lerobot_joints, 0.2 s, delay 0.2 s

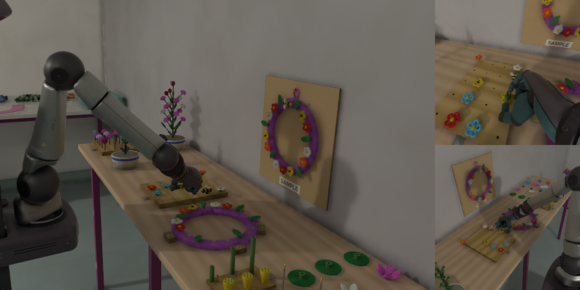R joints 55 21 29 116 62 38 -62, 497 -62 48, 4 57 -82, 100 -8 0, 17, tips 17 24 106, 17 67 108, 6 44 67, -10 41 59, -22 40 54. Torso joints 466. Base. Camera -92 -1206 557, 51 82 -26, 85 -52 3
{"j1.pos": 55.5, "j2.pos": 20.6, "j3.pos": 29.2, "j4.pos": 115.7, "j5.pos": 61.6, "j6.pos": 37.5, "j7.pos": -61.8, "grip.pos": 17, "thumb_x.pos": 16.8, "thumb_y.pos": 23.9, "thumb_z.pos": 106.4, "index_x.pos": 17.2, "index_y.pos": 67.1, "index_z.pos": 107.7, "middle_x.pos": 6.0, "middle_y.pos": 43.7, "middle_z.pos": 66.8, "ring_x.pos": -9.6, "ring_y.pos": 41.3, "ring_z.pos": 59.2, "little_x.pos": -21.6, "little_y.pos": 40.4, "little_z.pos": 53.7, "t1.pos": 466.2, "forward.pos": 0.0, "left.pos": 0.0, "turn_left.pos": 0.0}

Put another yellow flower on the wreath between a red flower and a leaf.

{"j1.pos": 55.4, "j2.pos": 19.8, "j3.pos": 29.0, "j4.pos": 115.4, "j5.pos": 60.9, "j6.pos": 38.4, "j7.pos": -60.4, "grip.pos": 15, "thumb_x.pos": 16.5, "thumb_y.pos": 24.7, "thumb_z.pos": 105.7, "index_x.pos": 17.4, "index_y.pos": 64.1, "index_z.pos": 106.7, "middle_x.pos": 6.0, "middle_y.pos": 43.7, "middle_z.pos": 67.2, "ring_x.pos": -9.6, "ring_y.pos": 41.7, "ring_z.pos": 60.2, "little_x.pos": -21.4, "little_y.pos": 41.2, "little_z.pos": 53.0, "t1.pos": 466.1, "forward.pos": -0.2, "left.pos": 0.1, "turn_left.pos": 0.0}
